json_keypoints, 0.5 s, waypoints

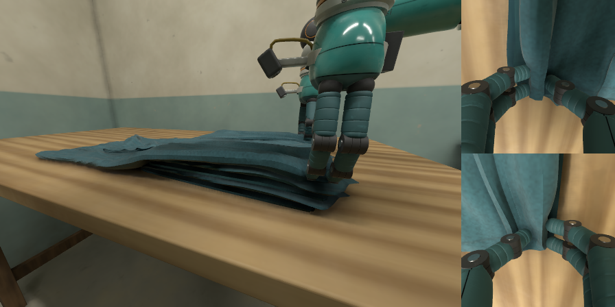R 580 -195 48, -6 1 -100, 94 -34 -6, 15, tips 0 -16 145, 12 16 146, -12 16 146. L 367 -114 50, 7 -2 -100, 94 -33 8, 12, tips 0 15 145, 12 -14 147, -12 -14 147. Base. Head 0 15. Camera 181 0 114, 97 0 -26, 0 -100 0
{"right": {"points": [587.3, -195.7, 167.8, 563.1, -188.6, 49.2, 595.9, -200.5, 47.0], "thumb": [0.0, -15.7, 145.5], "index": [11.5, 16.4, 146.3], "middle": [-11.5, 16.4, 146.5]}, "left": {"points": [358.6, -111.7, 169.6, 382.5, -119.1, 51.1, 352.4, -108.5, 48.7], "thumb": [0.0, 14.8, 145.5], "index": [11.5, -14.2, 146.6], "middle": [-11.5, -14.3, 146.7]}, "base": [0.0, 0.0, 0.000], "head": [0.000, 0.261]}

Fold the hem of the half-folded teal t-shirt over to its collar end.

{"right": {"points": [582.8, -193.6, 168.0, 566.5, -189.1, 48.8, 585.2, -195.9, 47.7], "thumb": [0.0, -6.7, 145.7], "index": [11.5, 8.4, 146.5], "middle": [-11.5, 7.4, 146.6]}, "left": {"points": [363.8, -112.9, 170.0, 381.2, -118.4, 50.9, 362.2, -111.7, 49.5], "thumb": [0.0, 5.2, 145.8], "index": [11.5, -4.6, 146.9], "middle": [-11.5, -4.9, 147.0]}, "base": [-0.3, -0.6, 0.000]}
